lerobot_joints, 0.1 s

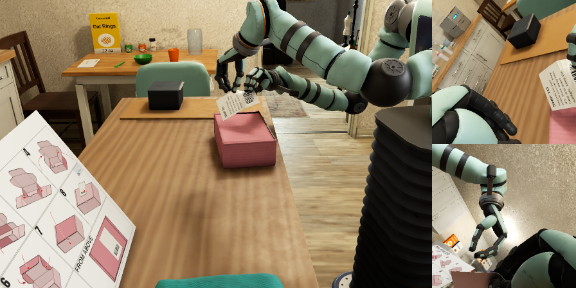R joints 20 13 2 102 107 -46 -54, 546 -118 1024, 61 69 -39, 28 27 92, 0, tips 13 36 103, 17 44 104, 4 44 104. L joints 80 22 -38 67 87 -91 30, 616 -9 1069, 0 0 -100, -71 71 0, 4, tips 13 -31 104, 17 -48 104, 4 -48 105. Torso joints 273. Base. Camera 746 934 1363, -9 -90 -42, -99 11 -2
{"right_j1.pos": 19.5, "right_j2.pos": 12.6, "right_j3.pos": 1.9, "right_j4.pos": 101.5, "right_j5.pos": 107.3, "right_j6.pos": -46.0, "right_j7.pos": -54.3, "right_grip.pos": 0, "right_thumb_x.pos": 13.0, "right_thumb_y.pos": 35.5, "right_thumb_z.pos": 103.3, "right_index_x.pos": 17.2, "right_index_y.pos": 43.5, "right_index_z.pos": 103.9, "right_middle_x.pos": 3.9, "right_middle_y.pos": 43.9, "right_middle_z.pos": 104.3, "left_j1.pos": 79.7, "left_j2.pos": 22.2, "left_j3.pos": -37.8, "left_j4.pos": 66.8, "left_j5.pos": 86.6, "left_j6.pos": -90.9, "left_j7.pos": 30.4, "left_grip.pos": 6, "left_thumb_x.pos": 13.1, "left_thumb_y.pos": -30.6, "left_thumb_z.pos": 103.7, "left_index_x.pos": 17.5, "left_index_y.pos": -47.8, "left_index_z.pos": 104.4, "left_middle_x.pos": 3.6, "left_middle_y.pos": -47.5, "left_middle_z.pos": 104.6, "t1.pos": 272.5, "forward.pos": 0.0, "left.pos": 0.0, "turn_left.pos": 0.0}

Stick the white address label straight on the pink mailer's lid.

{"right_j1.pos": 18.6, "right_j2.pos": 13.0, "right_j3.pos": 0.3, "right_j4.pos": 102.5, "right_j5.pos": 105.3, "right_j6.pos": -41.3, "right_j7.pos": -52.3, "right_grip.pos": 0, "right_thumb_x.pos": 14.8, "right_thumb_y.pos": 42.2, "right_thumb_z.pos": 100.8, "right_index_x.pos": 17.0, "right_index_y.pos": 37.2, "right_index_z.pos": 101.5, "right_middle_x.pos": 4.0, "right_middle_y.pos": 41.7, "right_middle_z.pos": 103.1, "left_j1.pos": 79.8, "left_j2.pos": 21.5, "left_j3.pos": -38.7, "left_j4.pos": 67.1, "left_j5.pos": 85.0, "left_j6.pos": -90.5, "left_j7.pos": 33.1, "left_grip.pos": 5, "left_thumb_x.pos": 13.1, "left_thumb_y.pos": -31.5, "left_thumb_z.pos": 104.1, "left_index_x.pos": 17.5, "left_index_y.pos": -47.7, "left_index_z.pos": 105.4, "left_middle_x.pos": 3.6, "left_middle_y.pos": -47.9, "left_middle_z.pos": 105.1, "t1.pos": 271.8, "forward.pos": 0.1, "left.pos": -0.2, "turn_left.pos": 0.0}
